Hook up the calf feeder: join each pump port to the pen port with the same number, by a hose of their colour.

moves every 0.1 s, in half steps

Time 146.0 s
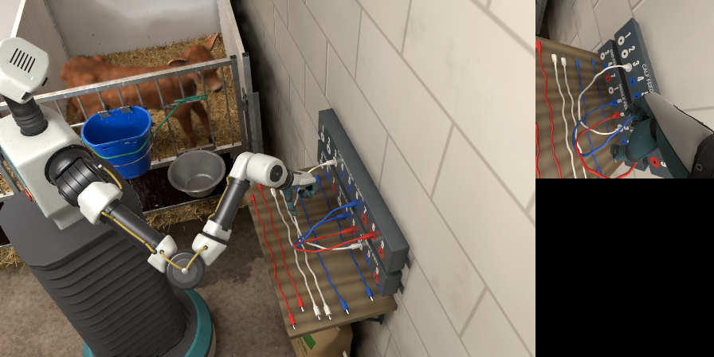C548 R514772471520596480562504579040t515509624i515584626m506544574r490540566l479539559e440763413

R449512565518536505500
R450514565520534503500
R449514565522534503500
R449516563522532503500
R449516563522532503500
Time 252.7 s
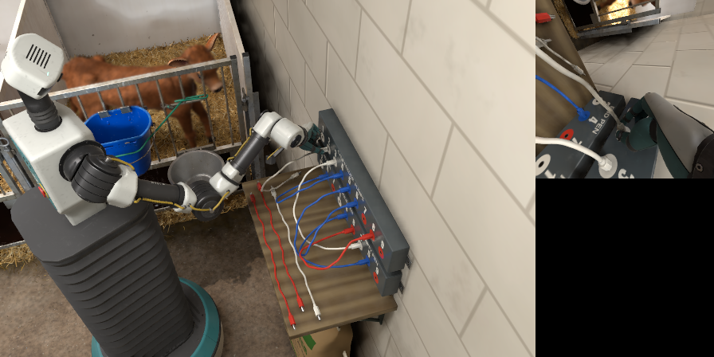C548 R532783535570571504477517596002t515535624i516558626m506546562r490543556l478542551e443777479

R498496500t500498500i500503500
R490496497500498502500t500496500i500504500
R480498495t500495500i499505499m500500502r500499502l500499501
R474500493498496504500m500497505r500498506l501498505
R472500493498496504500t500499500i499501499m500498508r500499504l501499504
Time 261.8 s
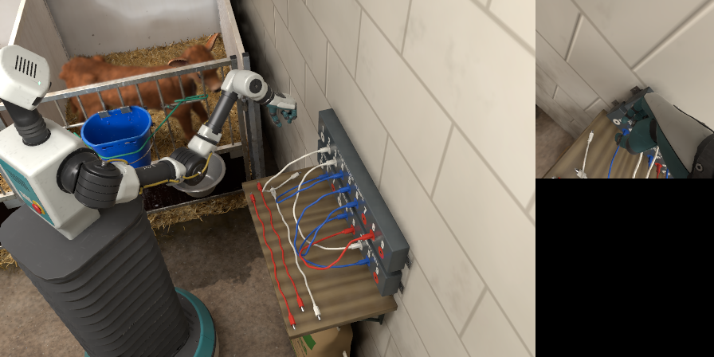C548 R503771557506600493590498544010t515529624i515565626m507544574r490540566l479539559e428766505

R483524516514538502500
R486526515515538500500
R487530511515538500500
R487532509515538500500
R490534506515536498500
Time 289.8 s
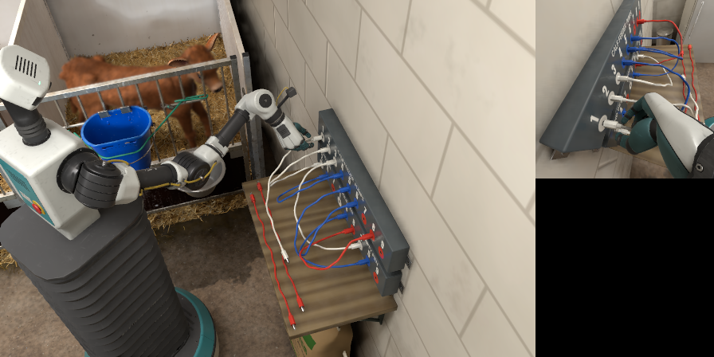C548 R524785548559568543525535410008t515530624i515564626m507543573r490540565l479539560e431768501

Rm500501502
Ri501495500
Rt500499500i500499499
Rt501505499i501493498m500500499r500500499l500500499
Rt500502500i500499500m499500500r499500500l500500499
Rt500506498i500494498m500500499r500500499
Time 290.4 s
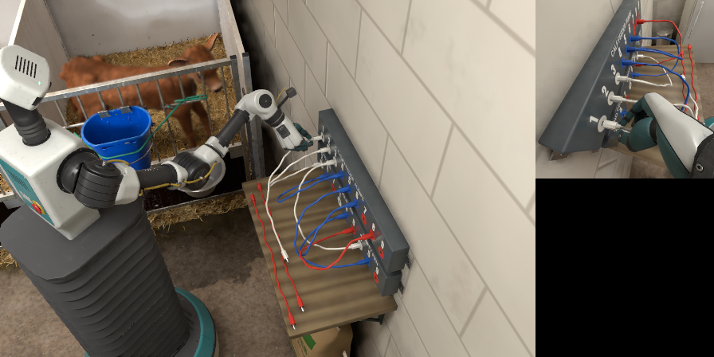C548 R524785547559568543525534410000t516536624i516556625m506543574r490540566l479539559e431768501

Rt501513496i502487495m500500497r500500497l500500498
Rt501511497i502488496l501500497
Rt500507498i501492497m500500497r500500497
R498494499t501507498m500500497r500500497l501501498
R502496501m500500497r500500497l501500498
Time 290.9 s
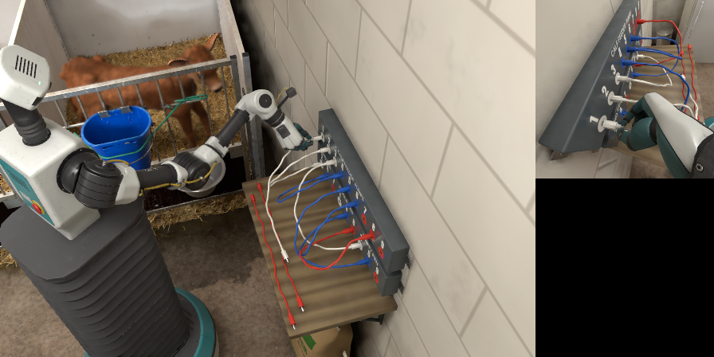C548 R524785548559568543525535410000t515537623i516556625m506544570r490540562l479540556e431768501

R506494502t501508497i502490497m500500497r500500497l500500498
R507492504t501510497i502488496m500500497r500500497l500500498
R509490506t502512496i503486495m500500497l500500498
R512490509t502515494i503483493m500500497r500501498l500501498
R516490510t503517494i503481492
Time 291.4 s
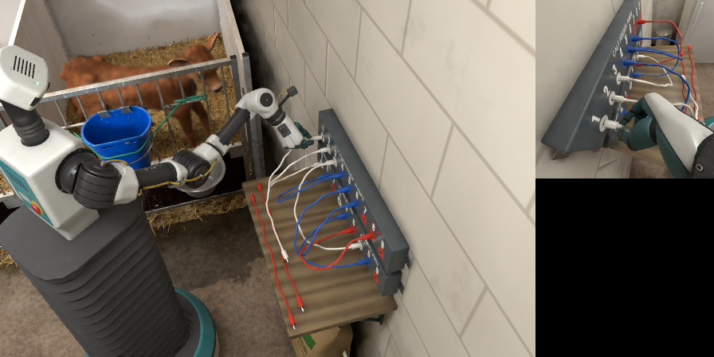C548 R524784548559569542525534409000t514539623i517556625m506544565r490540558l479540552e432766502

R520490511t504518492i504479490m500501498l500501499
R522490512t504519493i504477490r499501499l500501499
R524490512
R526492513r500502499
R529492514t505518493i505475489
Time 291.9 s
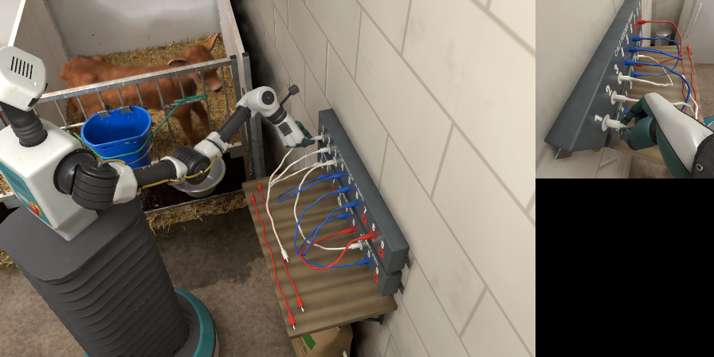C548 R525784549558570542524534409000t512541622i516558626m506545563r490541556l478541551e433763503

hold
R522486510
hold
hold
R517490507t506515494i505477490
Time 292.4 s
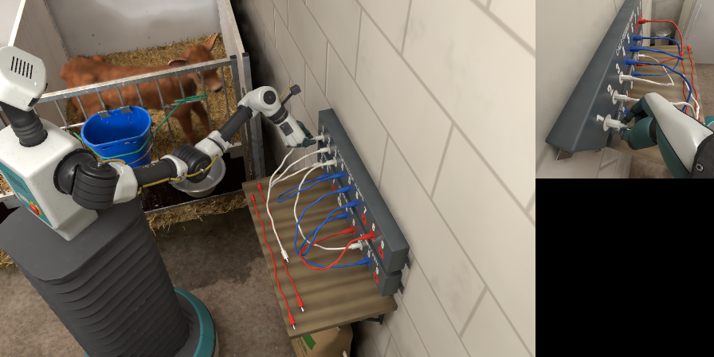C548 R526784549558570541524534409000t511542622i516558626m506545563r490542556l478541551e434762504

R509492504t505504498i502488495m500499504r500498502l500499501
R503494503t504492502i500502499m500497506r500498505l501498505
R496492499t503488502i499507500m500499506r500498509l501498508
R487472488t502487502i499508500
R478454480t500493501i499507501m500500502
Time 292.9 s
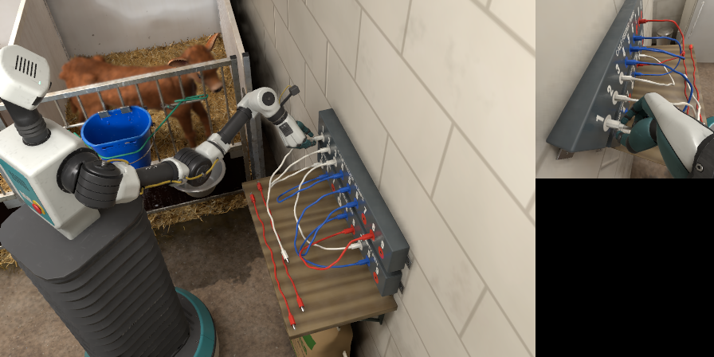C548 R526783549559569543525535410008t515531624i515564625m507543570r490540564l479539558e433766502

R466450479498498499500i500502500m500500502
R457458482493496502500m500500502
R442460485486490505500t500501500i500499500m500500502
R430460482481482507500i500499500m500500502
R428464477475476508500
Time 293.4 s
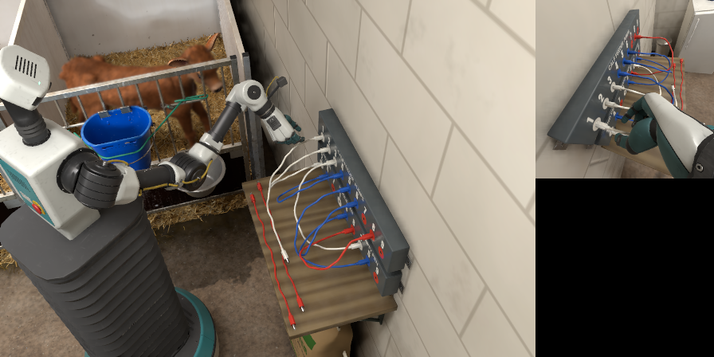C548 R514773544554573541531528409010t515529625i515566625m507543573r490540565l479539559e427770502

R435470470473474507500m499501502
R448482461471474507500
R459492452470474504500
R471500445468474502500
R477504440468474502500
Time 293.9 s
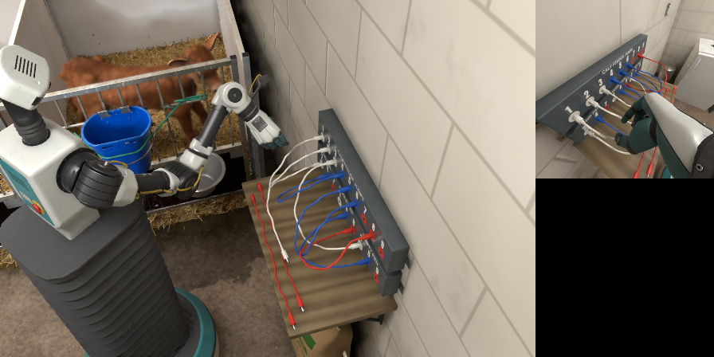C548 R502770533542585532550508414010t515529625i515565625m506544574r490540565l479539559e421777499

R479506439468476502500
R481508439468476502500
R483508438467476501500
R483508438468476504500
R485510438468476504500
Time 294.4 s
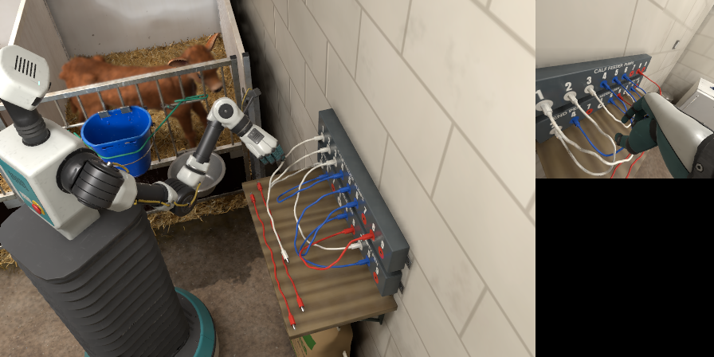C548 R497773517534593516568487428010t515529625i515565625m506544575r490540565l479539559e419786489

R485512438468476504500
R487512439465478505500
R487512439465478505500
R487512439467478508500
R487514439467478508500
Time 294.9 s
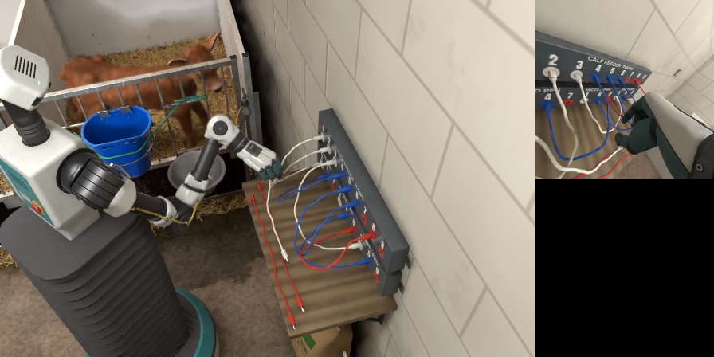C548 R495777502529596497580474446010t515529625i515565625m506544575r490540565l479539559e419793477

R486514436467478508500
R486516436467478508500
R485516438467478508500
R487520439467478508500
R487522441466480510500
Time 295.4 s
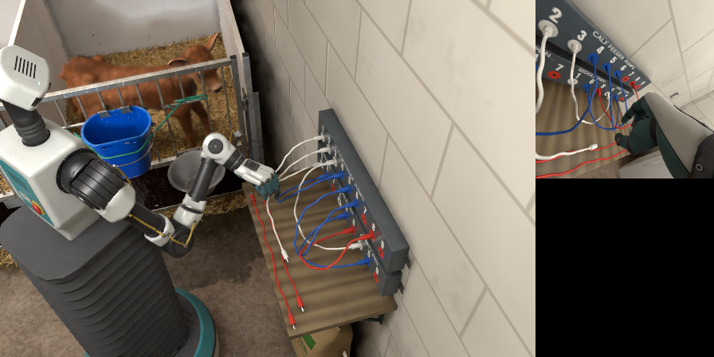C548 R492782484525593473591468474010t515529625i515565625m506544575r490540565l479539559e419798459

R486524443468480512500
R488528445467482514500
R487532449467482514500
R487540457469484517500
R486548465470484519500
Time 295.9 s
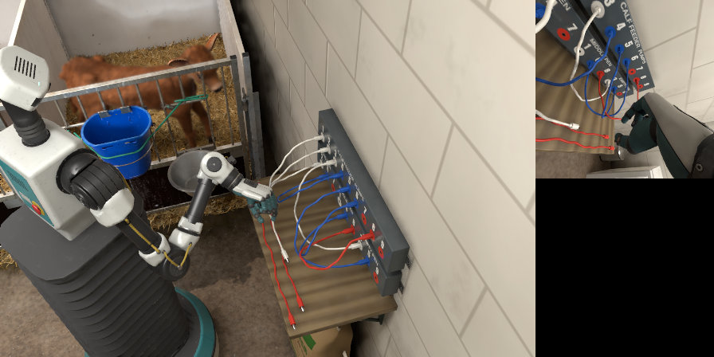C548 R489790469521585452597475498010t515529625i515565625m506544575r490540565l479539559e417799441

R490558477472482521500
R495566488473480522500
R506574500474478520500
R518578509475476518500
R537580516478478513500
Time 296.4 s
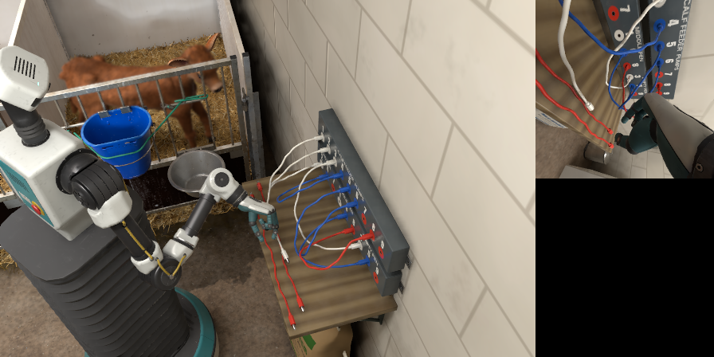C548 R489807466516574435598495519010t515529625i515565625m506544575r490540565l479539559e412800435

R553576520484484506500
R551560518491490502500
R538540514
R524522511
R513512506501500498500
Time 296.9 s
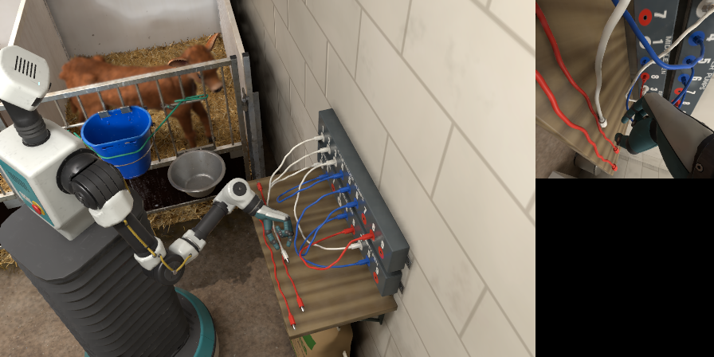C548 R500821469519570431596500527010t515529625i515565625m506544575r490540565l479539559e414800439

hold
R499498502
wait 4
R499498502
hold
hold
hold
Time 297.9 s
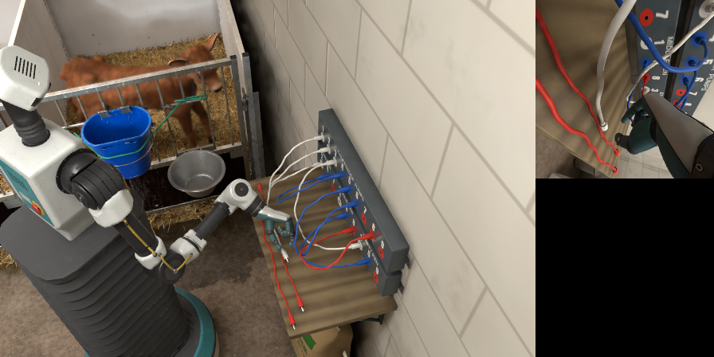C548 R501822469520570431596500527010t515529625i515565625m506544575r490540565l479539559e414800440

R498500499509494504500
R496504499517490507500
R494506498523486508500
R494508498523486508500
R494506498523486508500
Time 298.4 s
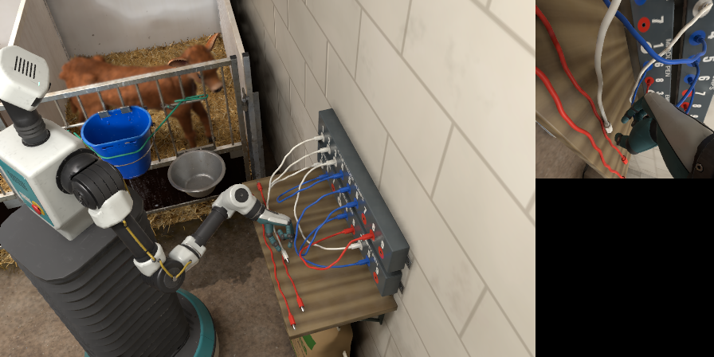C548 R501824469521579443594500535010t515529625i515565625m506544575r490540565l479539559e415798430

R494508500523488508500
R493520502515492506500
R498530501
R497532503
R499524502
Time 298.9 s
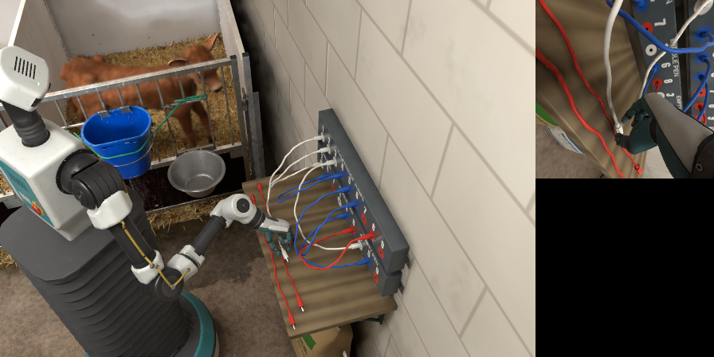C548 R500830470521586453591500541010t515529625i515565625m506544575r490540565l479539559e415796423

R499512502
hold
hold
Rt500505500i500495500
R498496501
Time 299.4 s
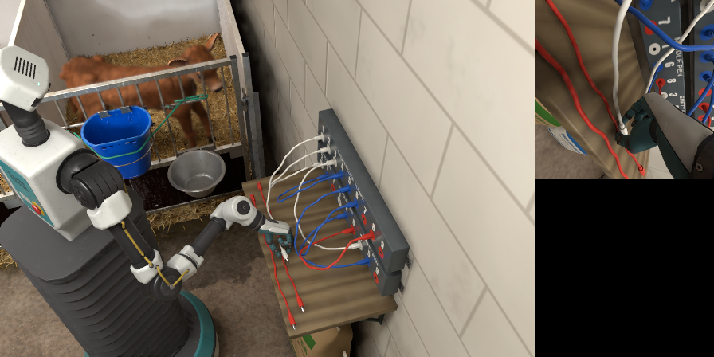C548 R500832470521586453591500540007t515531625i515563626m506544575r490540565l479539559e415796423

Rt500505500i500495500
Rt500505500i500495500
Rt501507498i501493498m500500499
Rt502517493i503482493m500500497r500501498l500500498
Rt503527488i505474487r500500497
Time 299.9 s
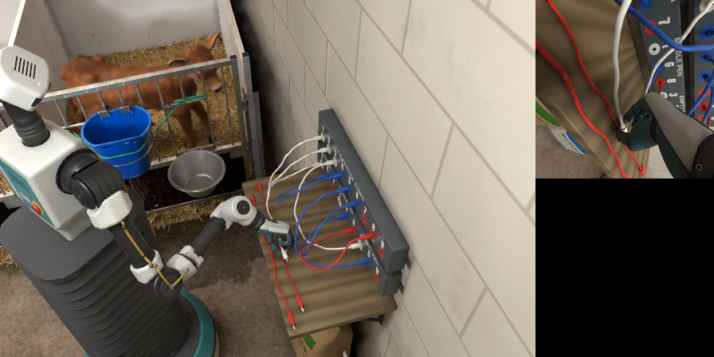C548 R500832470521586453591500540001t515535624i516559625m506544573r490540564l479539558e415796423

Rt503529487i505473487m500500497l501500497
Ri505473487m500500497r500500497
Rm500500497r500500497l501501498
Rt505528488m500500497r500500497l500500498
Rm500500497r500500497l500500498
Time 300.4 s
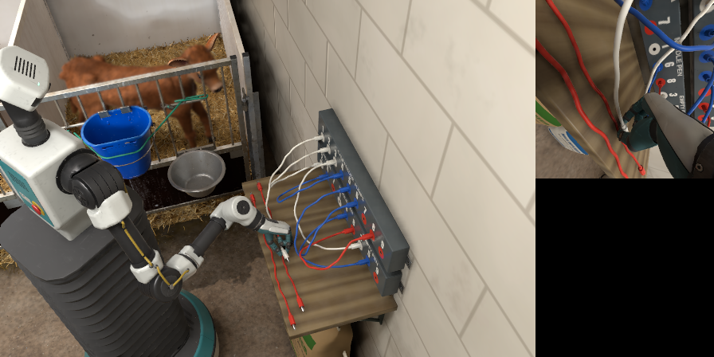C548 R500832470521586453591500540000t513536624i517558625m506544568r491540560l479540555e415796423

hold
Rt506528488m500500497r499501498l500501498
R499494502t503514495i502486495m500500499r500500499l500500499
R499490502t499500500i500499500m500500501r500500501l500500501
R499480502t500498500i500502500m500500502
R498470501t500496500i499503500
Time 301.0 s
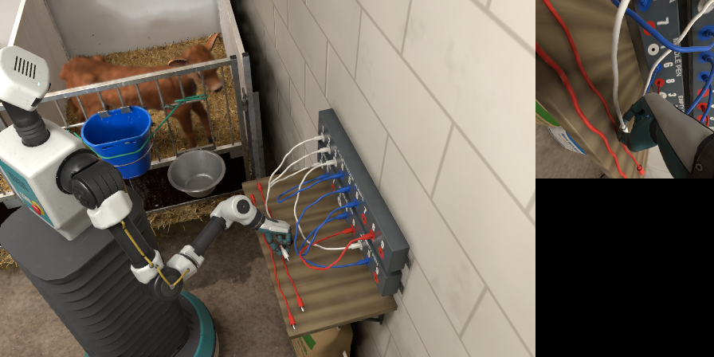C548 R500831470521586453591500540003t513534624i517560626m506544567r491540559l479540554e415796423

R500466500t500496500i499504500
R500468500i500503500
R500468500t500498500i500501500m500500501r500500501
R500464500t501498500i499501500m500500502r500500502l500500502
R502468501m500500502l500500503
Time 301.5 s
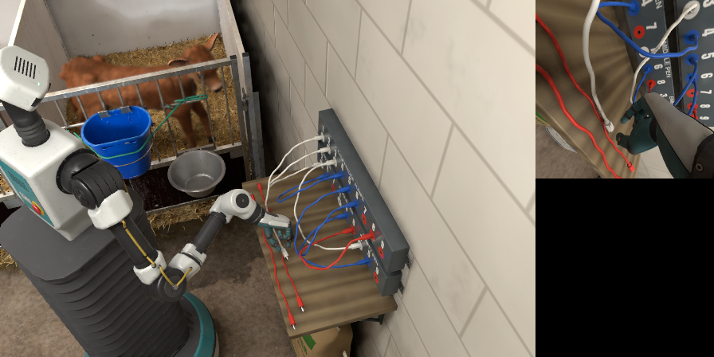C548 R500823469521586453591500541009t513530624i516564626m506544569r491540560l479540555e419794421

R502476501m500500502r500500502l500500503
R500484500t501500501m500500502r500500502
Rm500500502r500500502l500500502
Rt501500500m500500502r500500502
Rm500500502r500500502
Rm500500502r500500502
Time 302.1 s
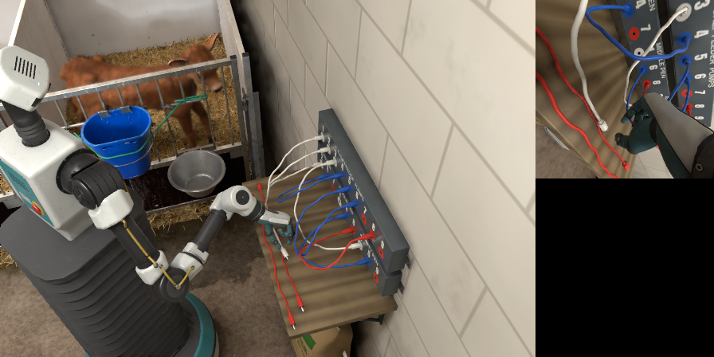C548 R500820469521586453591500541010t515529624i515565626m506544572r491540565l478540559e420793420

Rl501499501
Rm500500502
R497502503
R495520511500496500500
R492540516500494500500
R493548513501494498500
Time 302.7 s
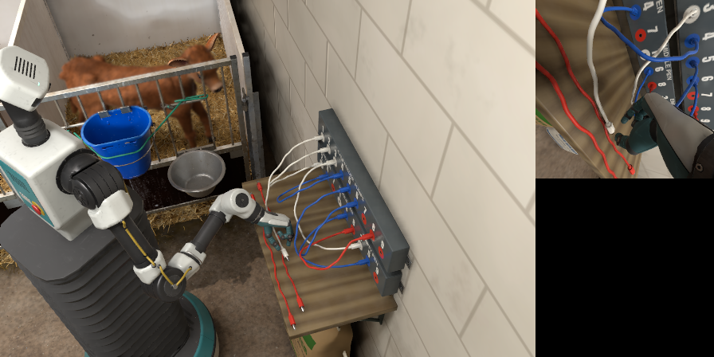C548 R500825471522586453590500543010t515529624i515565626m506544575r491540566l479539560e418795422

R497544505
R498534501
R498522501
R498510501
hold
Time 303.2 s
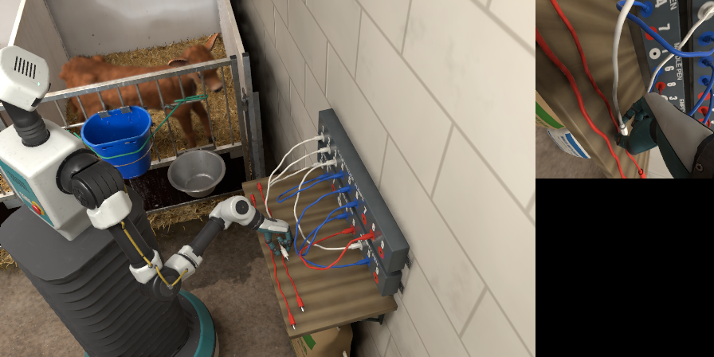C548 R499832471523586454590500544010t515529624i515565626m506544575r491540566l479539560e414797424

R499498502
Rt500505500i500494500
hold
Ri501494500
Rt500499500
Rt501511497i502487496m500500498r499500499l500500499
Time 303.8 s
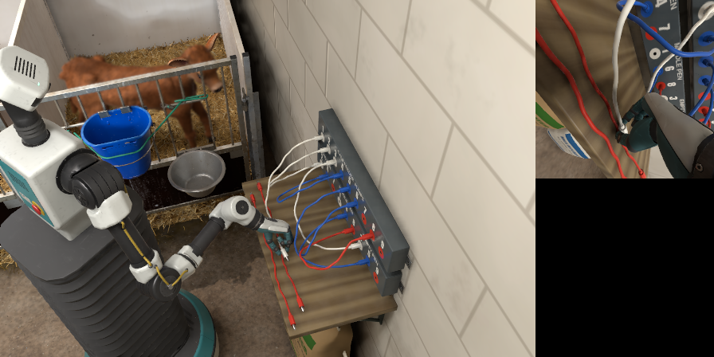C548 R499832471523586454590499544005t515532625i516560626m506544575r491540566l479539560e414797424

Rt502520493i503481492m500500497r500500497l500500497
Rt502516495i502486494m500500497r500500497l501500497
Rt502516495i502486495m500500497r500500497
Rm500500497r500500497l501501497
Rm500500497
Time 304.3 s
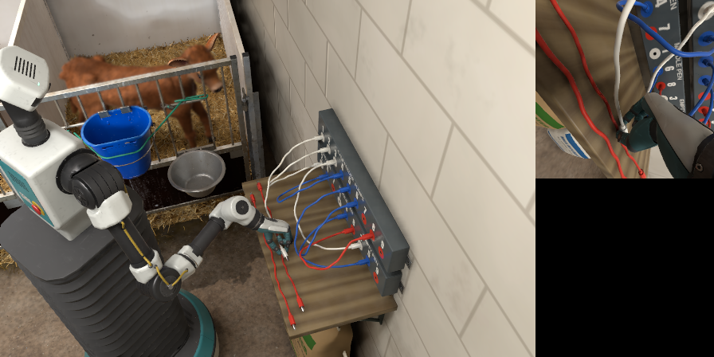C548 R499832471523586454590499544001t515534624i516557626m506544570r490540561l480539556e414797424

Ri503485494m500500497r500500497l500500498
Rm500500497r500500497l500500498
R498488501500498500500
R498472501500496500500m500500497r499501498l500501498
R497452505498490499500
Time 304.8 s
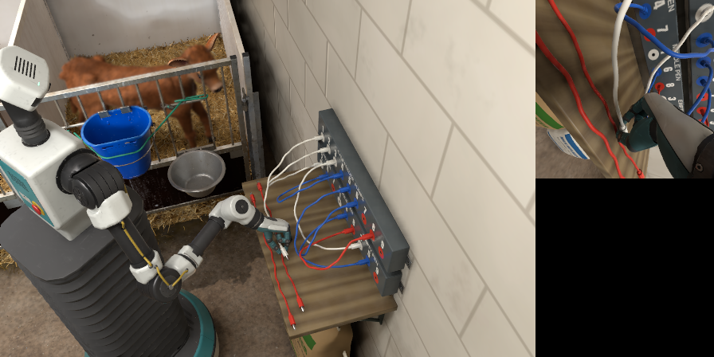C548 R499830471523586454589499545001t515534624i517557625m506544566r490540558l479540552e414796423

R493434513496482499500m500500497l500501499
R486426521494474498500m500501498r500502499l500501499
R480426530492468498500
R476432537492464498500
R475438541492462498500
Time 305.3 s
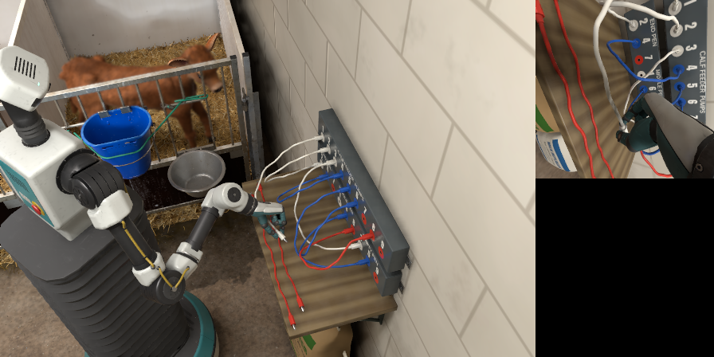C548 R496813477535583457577501564002t515534624i517557625m506545563r490542556l478541551e418794420

R473446547492462498500
R470456552492462498500
R465464555494462498500t503516495r500501499
R464470559496460499500
R464478559496460499500
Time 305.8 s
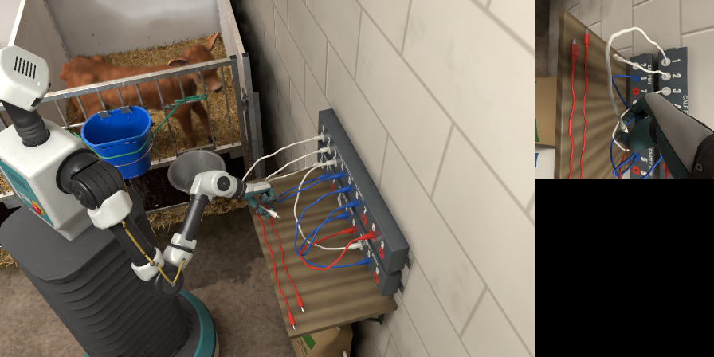C548 R490804488549580465554504584002t515534624i517557625m506545563r490543556l478541551e414798427

R463482561498460499500
R465486561498460499500
R471490563498462499500
R483496564496462499500
R498502564497462497500
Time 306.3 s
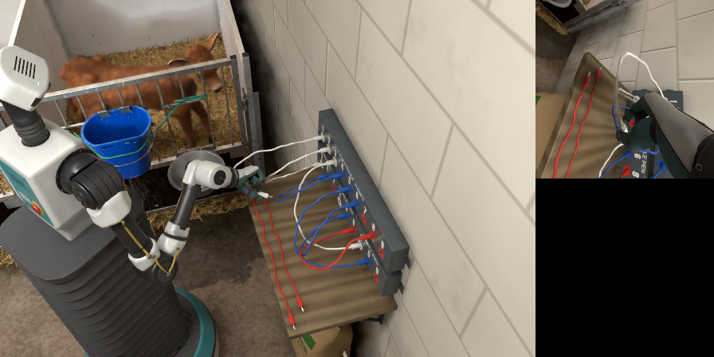C548 R483800505559579483520506598002t515534624i517557625m506545563r490543556l478541551e408802440

R518510557495462497500
R535518547491462494500t504517494i502484494
R555524535487462493500t504520492i502481492
R569530527487464493500t504523491i503477490
R585532516491466494500t504526489i505475488
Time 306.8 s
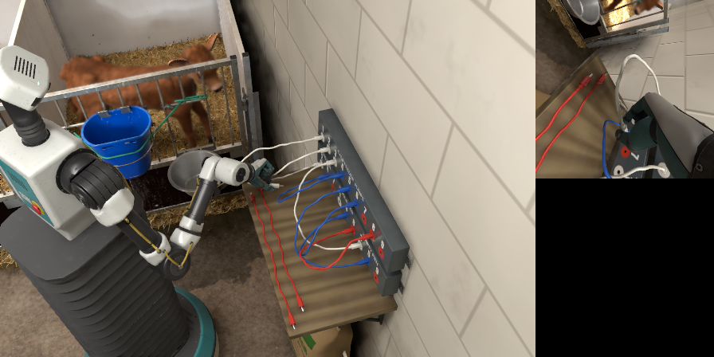C548 R491805516566575496491513599001t517535624i516557625m506545563r490543556l478541551e420798442

R595532502495472497500t502528487i506471485
R600526483498480499500t502531485i506468483
R598520466500490500500
R592514456
R582512456
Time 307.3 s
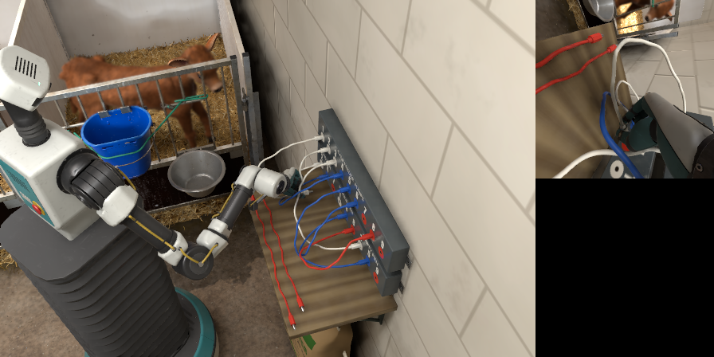C548 R518813512567574505474517595000t516536623i517557625m506545563r490543556l478541551e438787434

R570508463
R560508470
R545506479
R533506486
R517502490
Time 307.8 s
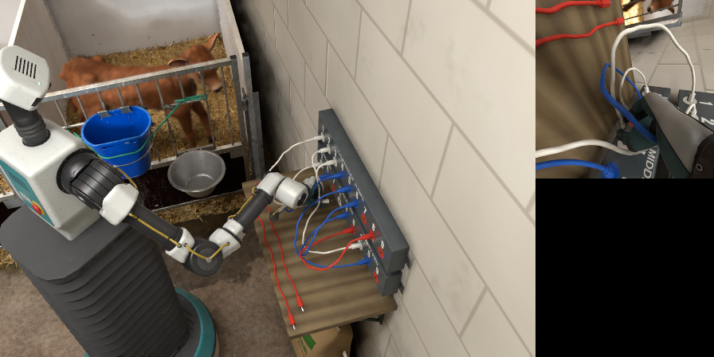C548 R532816505567574505474517595000t515536623i517557625m506545563r490543556l478542551e445781434

R507500496
hold
hold
R499500498
hold
hold
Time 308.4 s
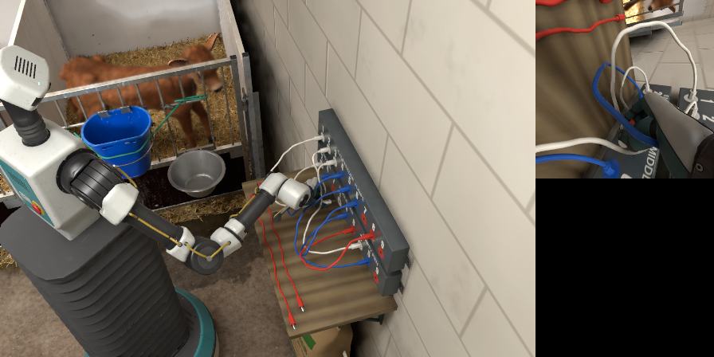C548 R533816505568573505474518595000t515536623i517557625m506545563r490543556l478542551e445781434

R502504499501500498500t504531485i506467482
R507508498501500496500
R511510497503498495500
R511510497503498495500
R507508496
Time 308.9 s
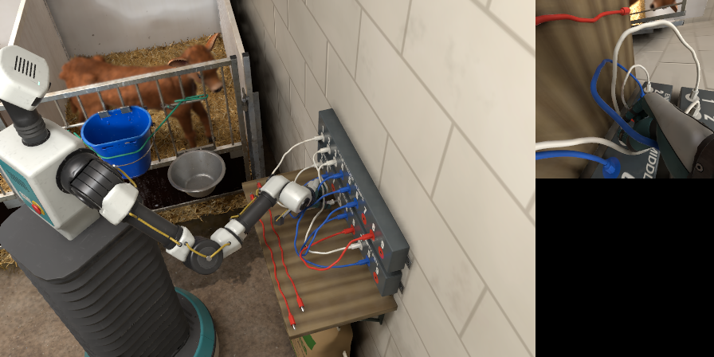C548 R536817505571570507474518595000t513537623i516557625m506545563r490543555l478542551e445781435

hold
hold
hold
R499502498
R501504496
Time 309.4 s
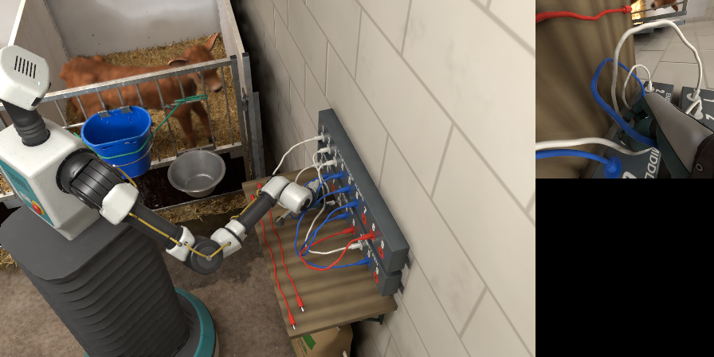C548 R536818505571570506474518595000t513537623i516557625m506545563r490543555l478542551e445781435

R503504497
R504504499
R506502500
R504502499
hold
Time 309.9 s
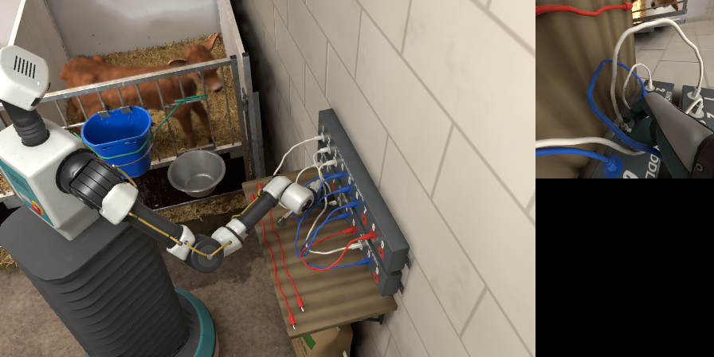C548 R538818505572569507474518595000t513537623i516557625m506545563r490543555l478542551e445781436

hold
hold
R502502501
R504502501
R508502502
R512502503
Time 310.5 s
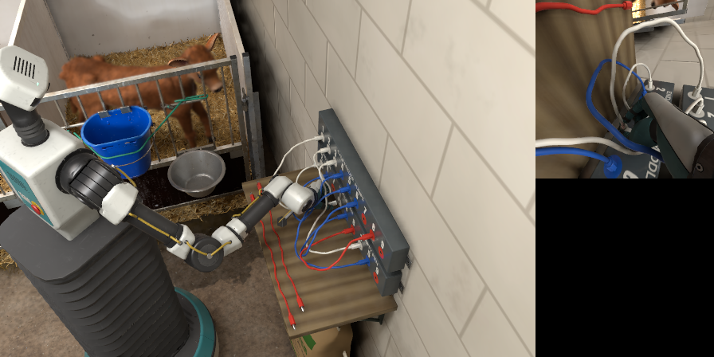C548 R538818505572569507474518595000t514537623i516557625m506545563r490543555l478542551e445781437

R515500504
R517498505
R519498505
hold
hold
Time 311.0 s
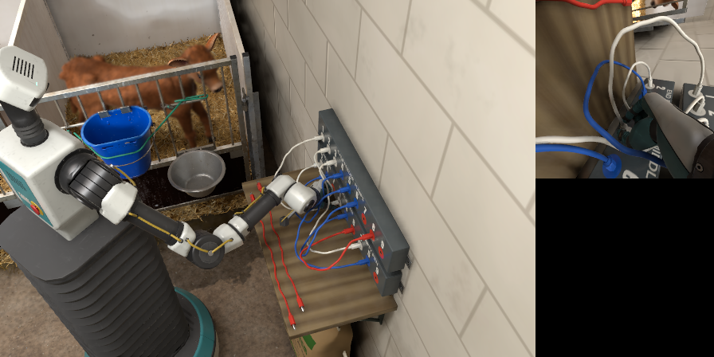C548 R540818505572569507474518595000t514537623i517557625m506545563r490543555l478542551e446780439

R512498501
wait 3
R508498502t504527488i505471485m500499501r500500501l500500501
R506500502t502513496i502486494m500500502r500500503l500500503
R506500502t501498500i499501499m500497507r500498508l501498506
R504498501t500494501i498506500m500499506r500498505l501498506
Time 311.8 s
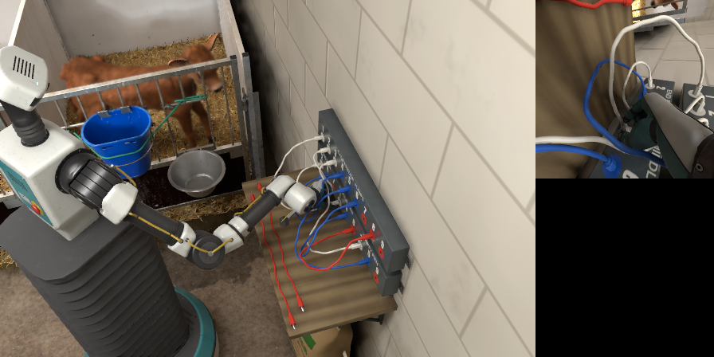C548 R540818505572569507474518595000t515536624i517557625m506545564r490543558l478541553e446780439

R494496498498500506500t500494501i498507500r500499503l501498505
R483492495497502510500t500494501m500500502r500500502l501499504
R475490493497502512500i499504500m500500502
R472490495499502510500t501497500m500500502r500500502
R480492497500502508500m500500502r500500502
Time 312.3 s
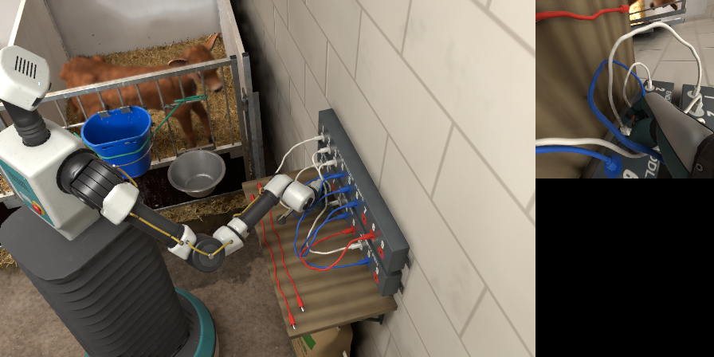C548 R537817504569572505474518595010t515529625i515565625m507543572r490541564l479539561e446780436

Rt501499500m500500502
Rt501500500m500500502r500499501
Rt500505500i500497500l500500499
Ri500496500
Rt500505500i501496500l500500499
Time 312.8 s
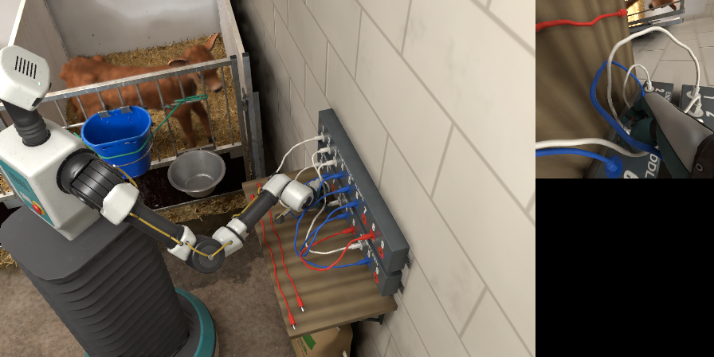C548 R536817504568573505474518595006t515532624i515563625m507543574r490540566l479539561e446780435

Rt500504500i501496500l500500499
Rt500502499
Rt501510497i501491497m500500498r500500498l500500498
Rt500504499i500497499m499500500r499500500l500500499
Rt500510497i501490496m500500498r500501498l500500498
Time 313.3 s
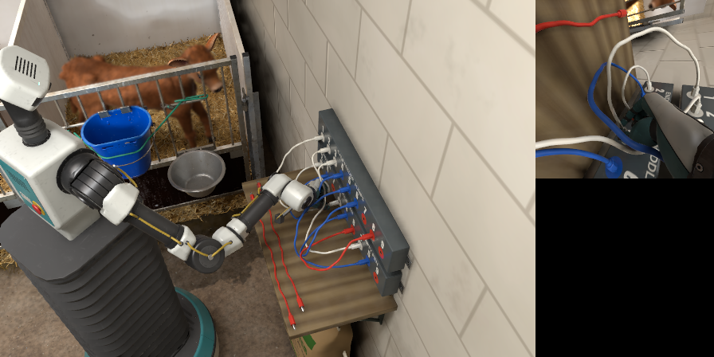C548 R536817504568574505474518595000t516538623i516557625m506543573r490540565l478539559e446780435

Rt502518493i503482492m500500497r500500497l501500497
Rt502520492i504480491r500500497
Rm500500497r500500497l501501497
R502496501m500500497r500500497
R504496501t502519492i504480491m500500497l500501498
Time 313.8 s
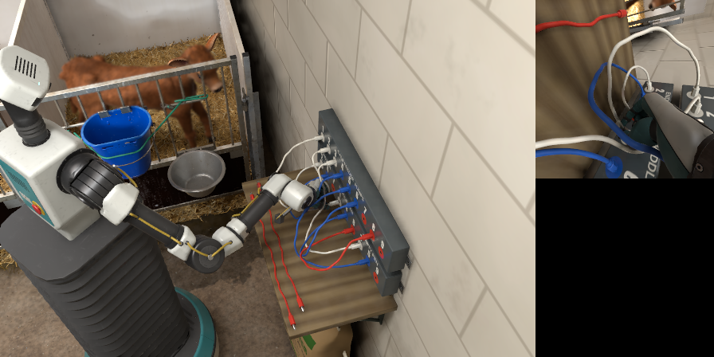C548 R536817504567574505474518595000t516540623i516557624m507544569r490540561l479540555e446780435

R507496504m500500497r500501497l500500498
R511494505m500500497l500501498
R515492504m500500497r500501498l500501498
R521490506m500500497r500501498l500501498
R525490507m500501498
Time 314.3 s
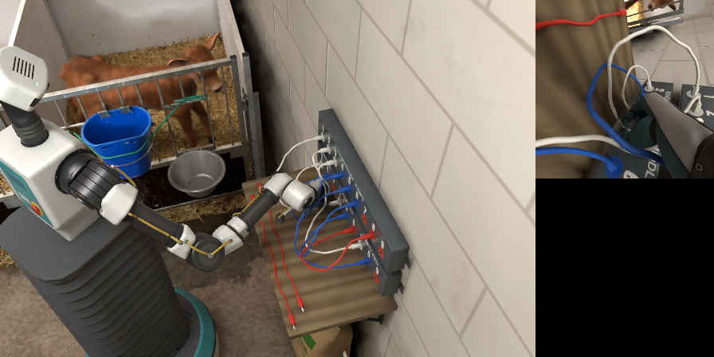C548 R536817504567574505474517595000t516540623i516557624m507544565r490541558l478541552e447780437

R527490507r499501499
R531492508m500501499r499501499
R533492509
R535490509
R531490506
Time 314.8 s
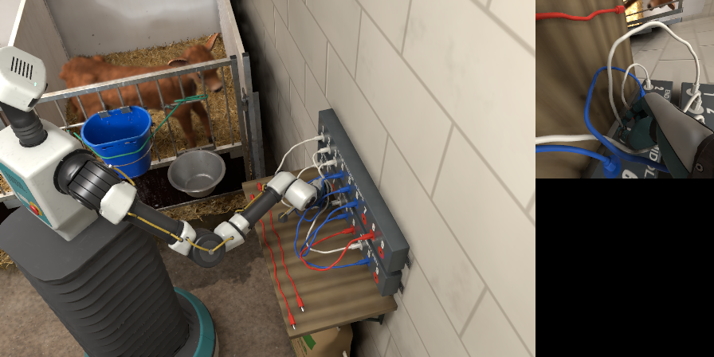C548 R538817505567574506473517595000t517540623i517557624m507545563r490542556l478542551e448779440

hold
hold
hold
R522494504i503479491r500501500
R512496501t499511496i501485495m500500502r500500502l501499501
